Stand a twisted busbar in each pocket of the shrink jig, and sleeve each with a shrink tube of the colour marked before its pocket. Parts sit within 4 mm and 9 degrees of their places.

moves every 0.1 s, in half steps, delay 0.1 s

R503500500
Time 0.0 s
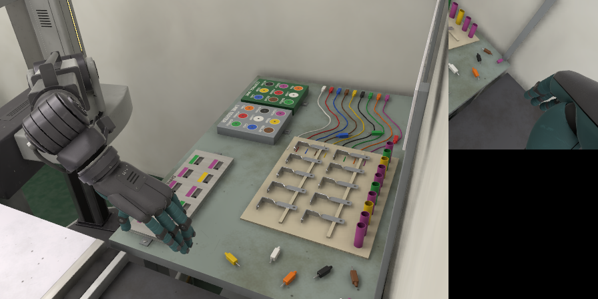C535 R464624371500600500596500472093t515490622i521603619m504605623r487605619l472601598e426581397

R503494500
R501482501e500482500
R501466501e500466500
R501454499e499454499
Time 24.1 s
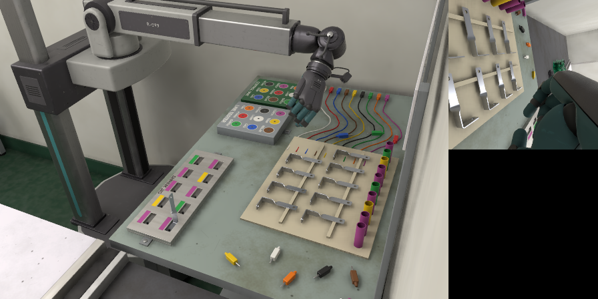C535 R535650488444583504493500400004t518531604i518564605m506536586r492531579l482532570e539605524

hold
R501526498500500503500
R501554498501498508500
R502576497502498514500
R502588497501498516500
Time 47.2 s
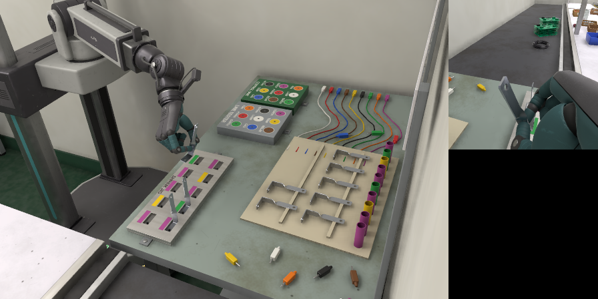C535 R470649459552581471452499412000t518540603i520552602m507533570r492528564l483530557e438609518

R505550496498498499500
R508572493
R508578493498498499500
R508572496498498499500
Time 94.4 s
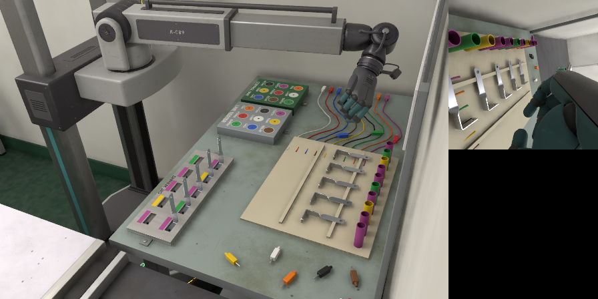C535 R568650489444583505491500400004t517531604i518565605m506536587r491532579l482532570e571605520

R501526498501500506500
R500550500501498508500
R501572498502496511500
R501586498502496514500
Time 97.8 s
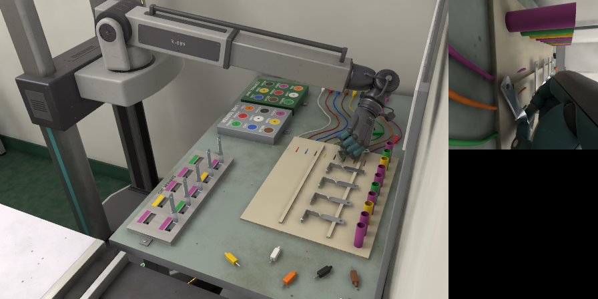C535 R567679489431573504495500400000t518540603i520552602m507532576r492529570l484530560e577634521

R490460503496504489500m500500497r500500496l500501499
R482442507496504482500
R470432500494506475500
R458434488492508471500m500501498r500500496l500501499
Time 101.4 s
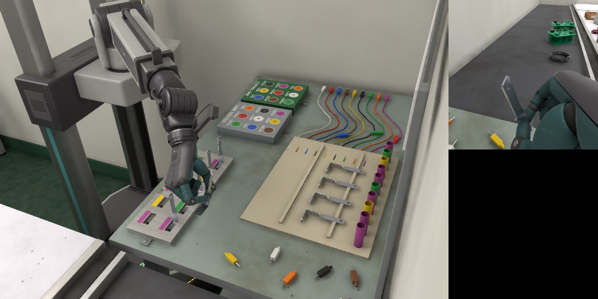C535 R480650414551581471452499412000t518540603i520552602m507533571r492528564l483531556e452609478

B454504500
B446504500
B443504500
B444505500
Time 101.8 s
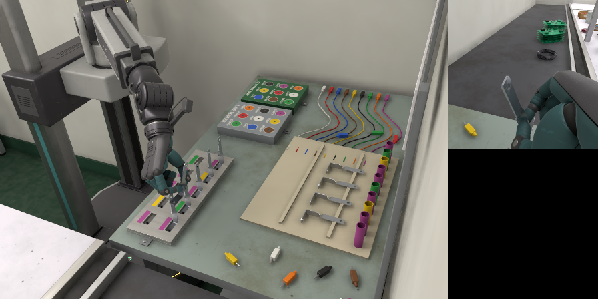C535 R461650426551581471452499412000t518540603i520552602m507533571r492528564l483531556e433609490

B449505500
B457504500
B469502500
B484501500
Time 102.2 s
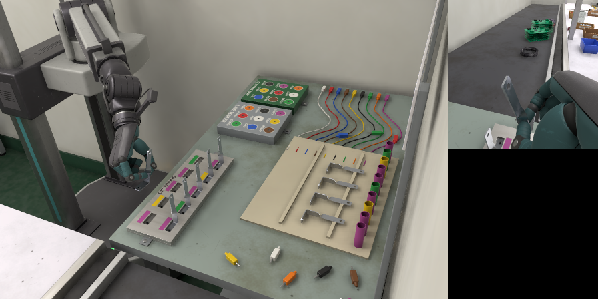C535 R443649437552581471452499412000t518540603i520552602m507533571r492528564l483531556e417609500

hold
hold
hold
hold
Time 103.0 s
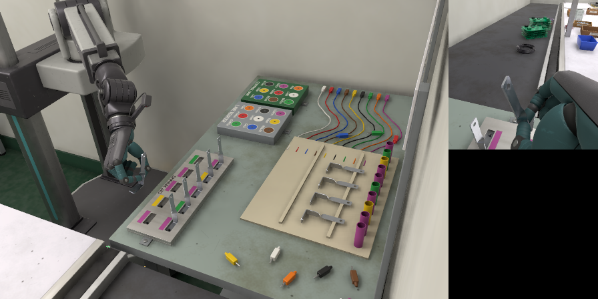C535 R442657437551581471452498412000t518540603i520552602m507533571r492528564l483531556e417617500

R511568496497500500500
R510556497497498500500
R507536498499498502500
R504520498
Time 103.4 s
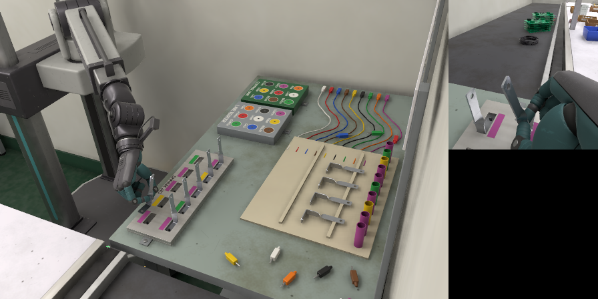C535 R444671436551580470453497412000t518540603i520552602m507533571r492528564l483531556e418627499

R503510500
hold
hold
R500500500
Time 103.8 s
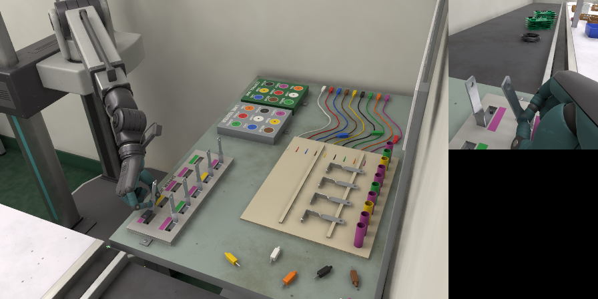C535 R444672436551581470453497412000t518540603i520552602m507533571r492528564l483531556e419628499

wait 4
R503502500
hold
R503500500
hold
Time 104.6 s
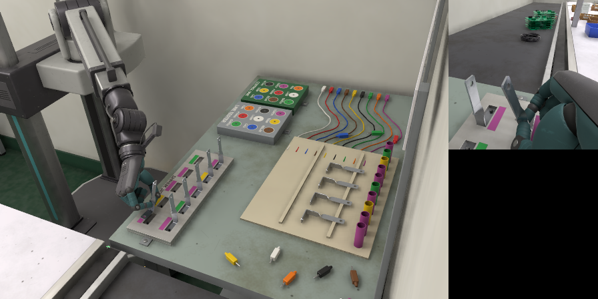C535 R445673436551581470453497412000t518540603i520552602m507533571r492528564l483531556e419628499

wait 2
R501506498
R501514498
R503514500t503511493i502492495m500500499
R503510500500500503500
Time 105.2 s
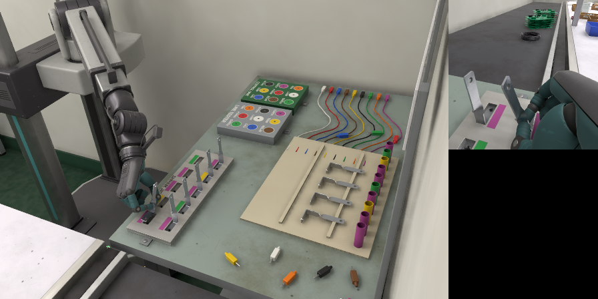C535 R445675436551581470453497412000t518540603i520552602m507533571r492528564l483531556e419630498

R503506500
R504502498500500500500
R505502496
R507502498
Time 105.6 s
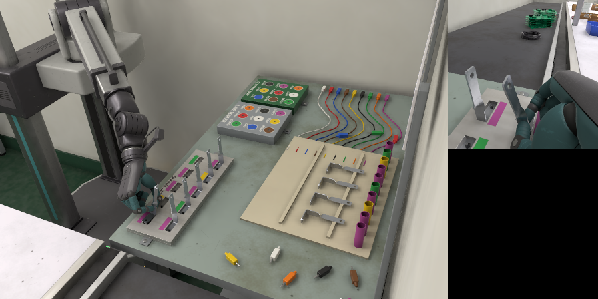C535 R445676436550581470453497412000t518540603i520552602m507533570r492528564l483531556e420631498

R506502499
R502502501498500499500
R502504504
R504504508500500497500
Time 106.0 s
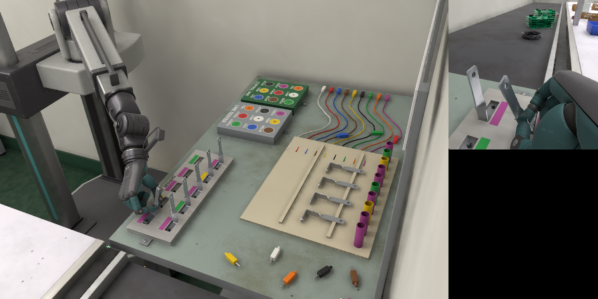C535 R446676436551580469453496412000t518541603i520552602m507533570r492528564l483531556e420632499

R504502505505502494500
R500502500513504490500
R498504499514504488500
R498506499513502490500
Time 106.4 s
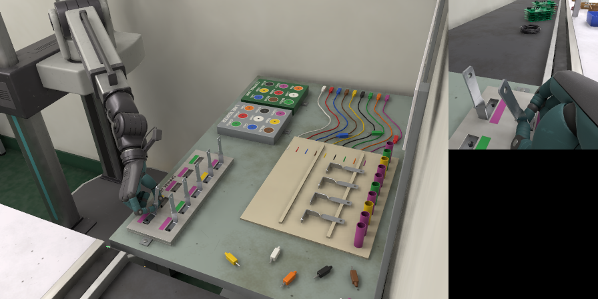C535 R445676437556579474451505413000t518541603i520552602m507533570r492528564l483531556e418631497

R496504499511502496500
R496504499510502500500
R496502499506500502500
hold
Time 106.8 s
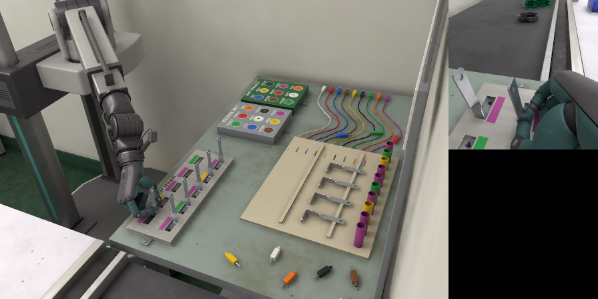C535 R445677437557579478451512414000t518541603i520552602m507533570r492528564l483531556e417629495

hold
hold
Rt501505497i501496497r500500499
Rt499500500i500501500r500500501
Rt500499500r499500500
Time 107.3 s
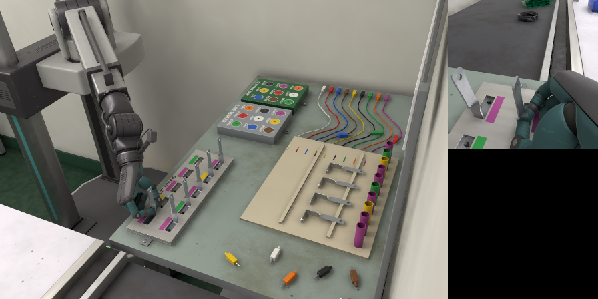C535 R444677437557580479451512414000t518540603i520553602m507533570r492528564l483531556e417629495

Rr500500499
Rt501499500i500501500r500500499
hold
Rt500495500i499505501m500500501r500500501
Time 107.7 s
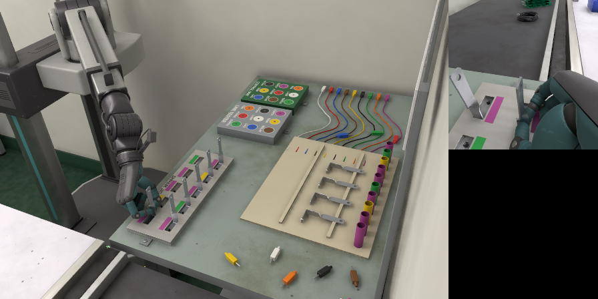C535 R444677437557580479451512414000t519539604i520554602m507533570r492528565l483531557e417629495

Rt499490499i498511502m500502505r500500503l499501504
Rt499491501m500501510r499502509l500500506
Rt499496500i499505501m500500509l500500509
Rt500500501m499502509r500502508l500501507
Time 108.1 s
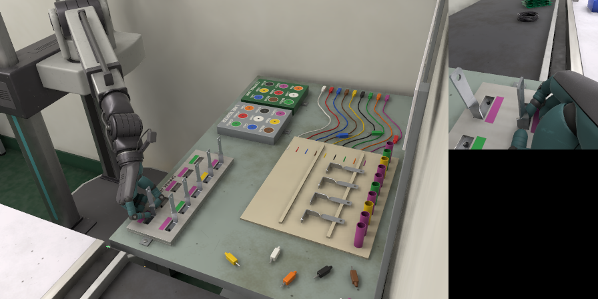C535 R444677437557580479451512414005t518529604i518565604m507533579r491530572l482531563e417629495

Rt500502500m499503507r500501503
R496494502r500501503l500501502
R489482504m500501503l500500504
R482476507
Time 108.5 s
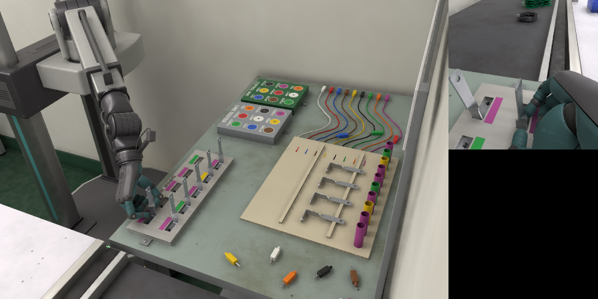C535 R443675437557579478451512414004t518531604i518565605m506536586r491531577l482532568e416628495

R482474507l500500502
R489480504l500500501
R496492502
hold
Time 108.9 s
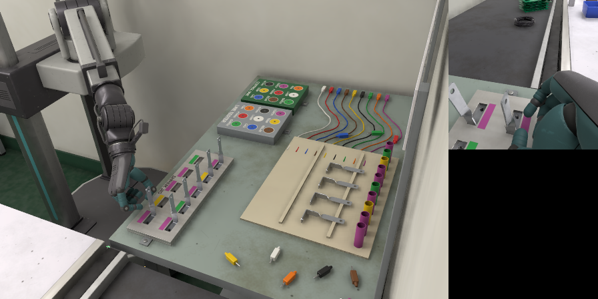C535 R440671438557580479451512414004t518531604i518565605m506536586r491531578l482532570e413624497

hold
hold
R501470498
R503440500
R506424505500500503500
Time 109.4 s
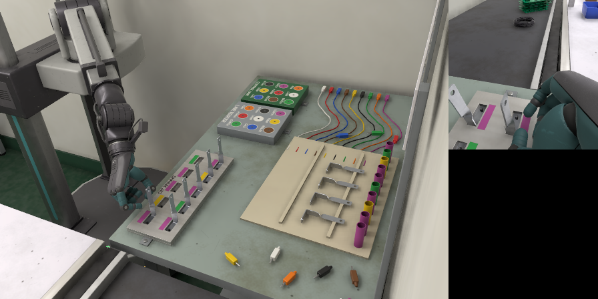C535 R440667438557580479451512414004t518531604i518565605m506536586r491531578l482532570e413619497

R516424509502498507500
R534438521505496514500
R551460532504492521500
R567480541505490526500
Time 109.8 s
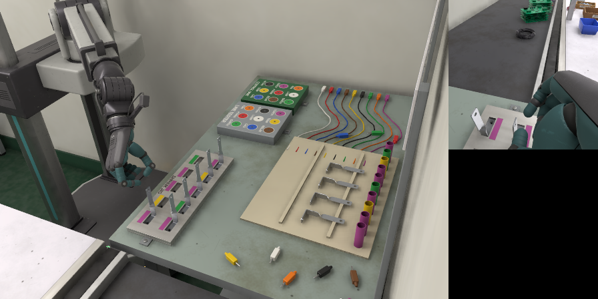C535 R446652443549585482452509412004t518531604i518565605m506536586r491531578l482532570e421606500

R576492548507488530500
R580496551507486533500
R580500551509486534500
R580500551509488532500
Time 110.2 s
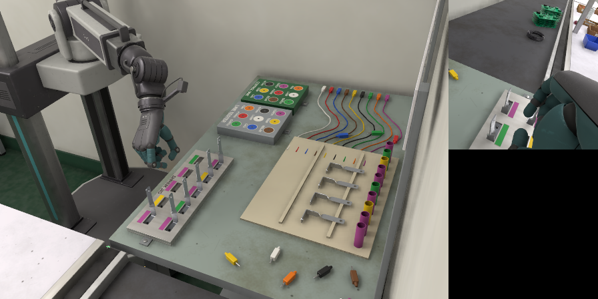C535 R460651453530595489459503409004t518531604i518565605m506536586r491531578l482532570e441602506

R580498551509488532500
R580498551507488533500
R581498549507488533500
R580500551510486533500
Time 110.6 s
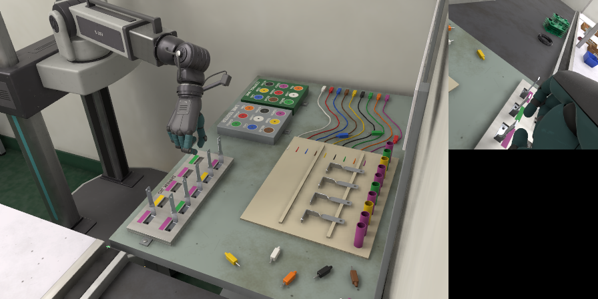C535 R476651465506600496466498406004t518531604i518565605m506536586r491531578l482532570e464601512

R581500552510486533500
R580500551509488532500
R580502551509488532500
R578502552507488533500
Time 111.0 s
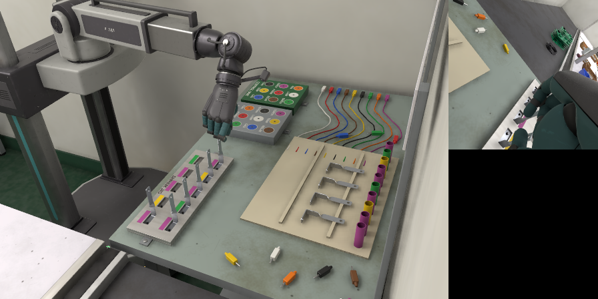C535 R493650477481598502476497403004t518531604i518565605m506536586r491531578l482532570e487601518

R578502552507488533500
R577502551509488532500
R575500547510488530500
R562500540508490526500
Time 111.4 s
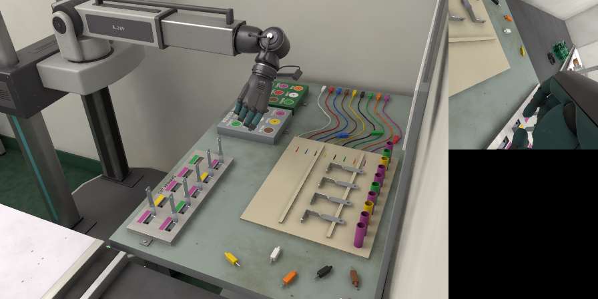C535 R511650490454589504487498401004t518531604i518565605m506536586r491531578l482532570e511603526

R549502532505494519500
R531502521505496514500
R519500512504496508500
hold
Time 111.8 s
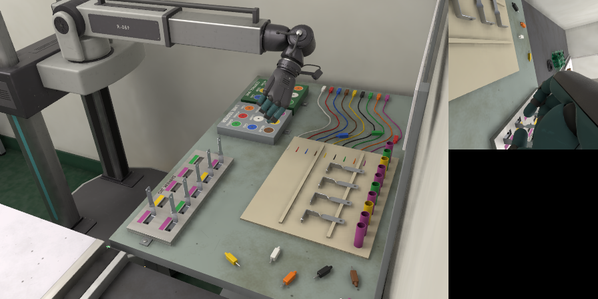C535 R518650495445583505491500400004t518531604i518565605m506536586r491531578l482532570e522605530

R503500500500500500500
hold
hold
R498500499
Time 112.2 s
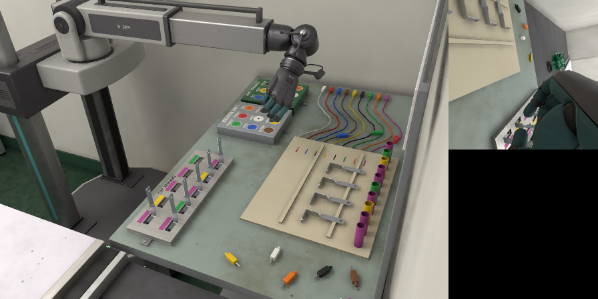C535 R518650495444583504492500400004t518531604i518565605m506536586r491531578l482532570e522605530

hold
R497500498
hold
hold
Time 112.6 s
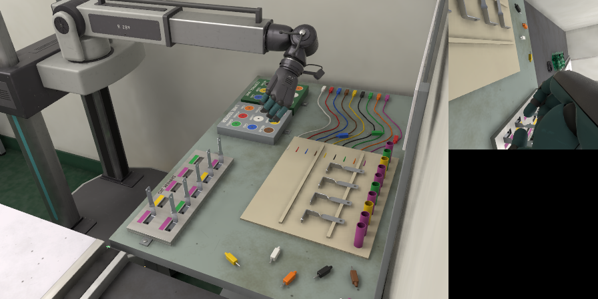C535 R518650495444583504492500400004t518531604i518565605m506536586r491531578l482532570e522605530

hold
B503500500
B513500500
B526500500
B538500501
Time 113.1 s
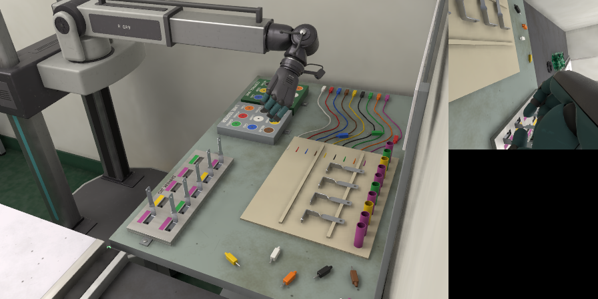C535 R521650494444583504492500400004t518531604i518565605m506536586r491531578l482532570e527605527

B548500501
B554500501
B555500500
B553501500
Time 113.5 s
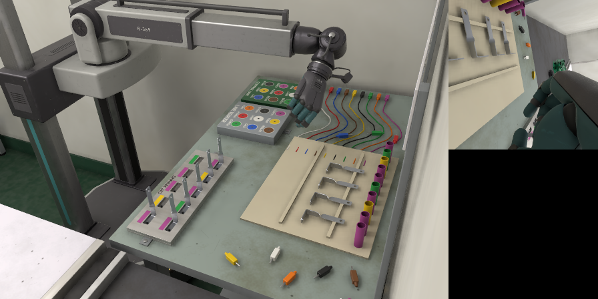C535 R541651484444583504492500400004t518531604i518565605m506536586r491531578l482532570e547605518

B548501501
B540500501
B528500500
B515500500
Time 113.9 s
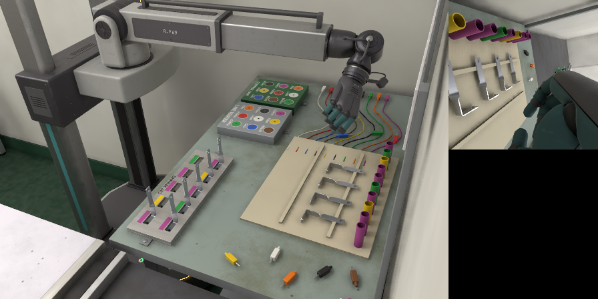C535 R559651476444583504492500400004t518531604i518565605m506536586r491531578l482532570e563605510

hold
hold
hold
hold
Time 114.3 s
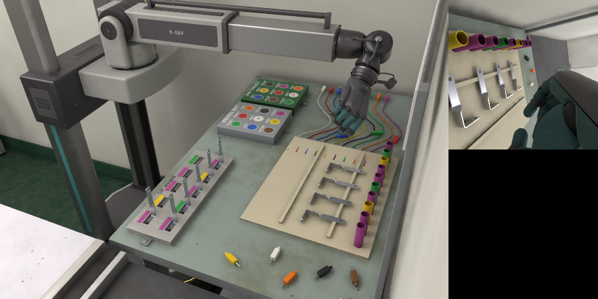C535 R560650475444583504492500400004t518531604i518565605m506536586r491531578l482532570e564605510

R500526497501500506500
R500554497501498508500
R501576496500496513500
R501586496501498516500
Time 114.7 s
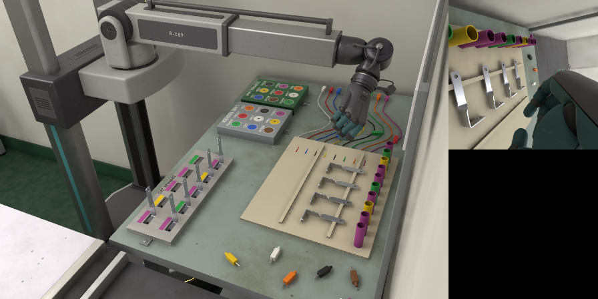C535 R560660475439579504494500400004t518531604i518565605m506536586r491531578l482532570e566616510

R501586496502498514500
R500578497501498511500
R500556497501498506500
R500534497500498503500
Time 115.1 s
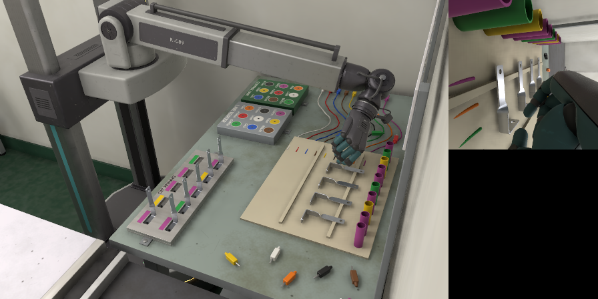C535 R560676474432574504495500400004t518531604i518565605m506536586r491531578l482532570e570632509

R498516499
hold
hold
hold
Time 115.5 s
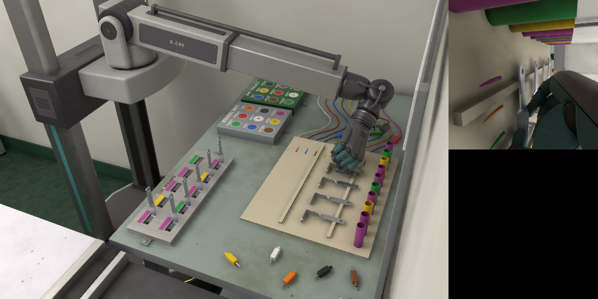C535 R560679474432573503495500400004t518531604i518565605m506536586r491531578l482532570e569634509

hold
Rt500501500i500499500
Rt500505500i501496499
hold
Ri501496499
Ri500496500
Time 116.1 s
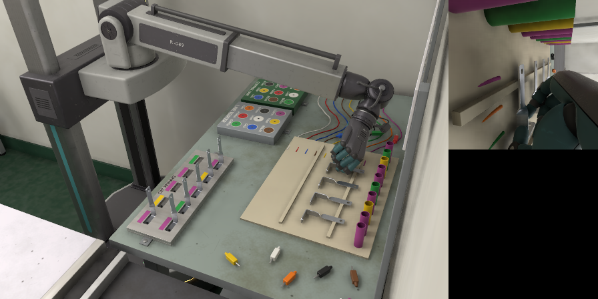C535 R560679474432573503495500400000t518536604i519561604m506536586r491531578l482532570e569634509

Rt500501500i500496500
Rt500502500i500496499
Rt500503500i501495499
Rt500503500
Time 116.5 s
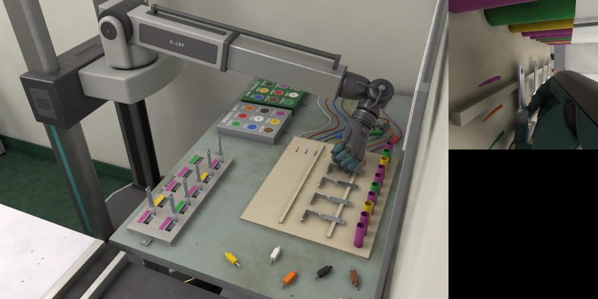C535 R560679474432573503495500400000t517538604i520555603m506536586r491531578l482532570e569634509

Rt500500499i500499499
Rt501504496i501497497m500499498r500499497l501500499
Rt501508494i501493495m500498496r500499496l501499496
Rt501509495i502492495m500498496r500499496l502499496
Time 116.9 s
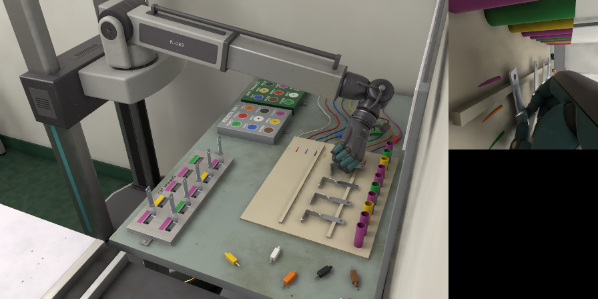C535 R560679474432573503495500400000t518540602i520553601m506535584r491531576l482532568e569634509

Rt501509496i502491495m500498496r500499496l502500496
Rt501510496m500498496r500499496l502500496
Rt501510495m500499496r500499496l501499496
Rm500499496r500499496l500499496
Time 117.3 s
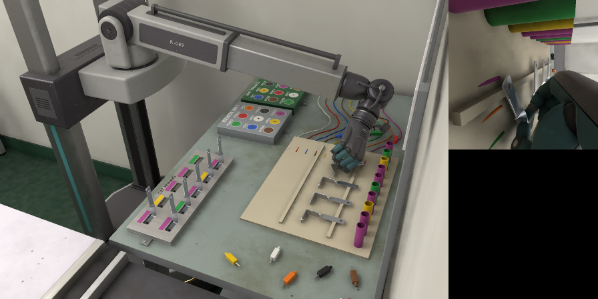C535 R560679474432573503495500400000t517541603i520552602m506533579r492529571l484530562e569634509

Rt502510494i502491494m500499496r500499496l500500497
R500492497m500499496r500499496l500500497
R498480499500502497500m500499496r500499496
R492462504497504490500m500500496r500500496l500501498
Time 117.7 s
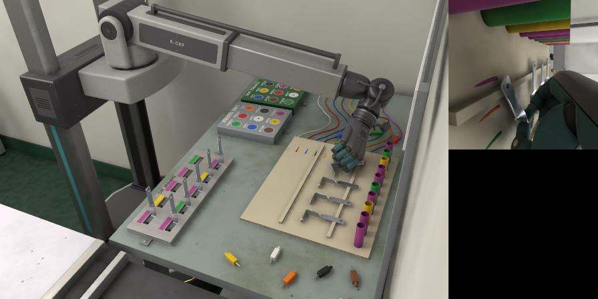C535 R560677474433574503495500400000t518541603i520552602m507532575r492528568l483530558e569632509

R482446507495504484500
R473432502494506475500
R464432495492508468500m500500497r500500497
R455442480490510467500
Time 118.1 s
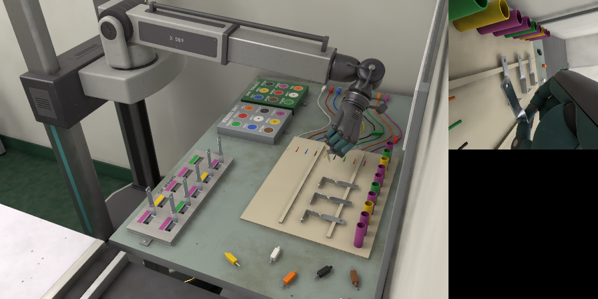C535 R554662474450587502489496401000t518541603i520552602m507532571r492529565l483531557e558617511

R446456466490510467500
R441468455490510467500
R438472450490510467500
R436474448490508467500
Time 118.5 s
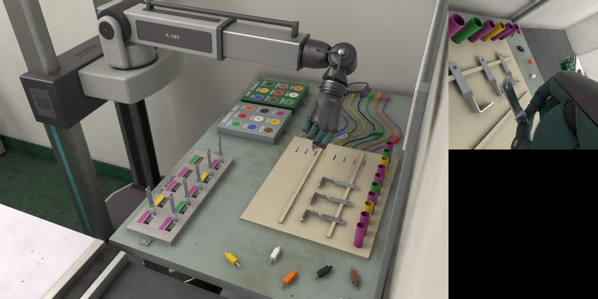C535 R543656466471596499481493402000t518541603i520552602m507532570r492528564l483531556e538607505

R437474447490508467500
R439476448490510467500
R438480450488510466500
R438484450488510466500
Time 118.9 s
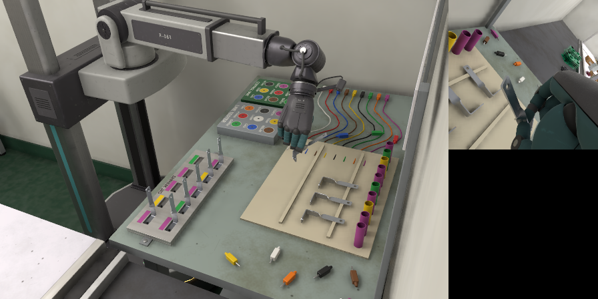C535 R530651454496600493472492404000t518541603i520552602m507532570r492528564l483531556e516602499

R438490450490510467500
R439496448490510467500
R439500448487508467500
R439502451487508467500
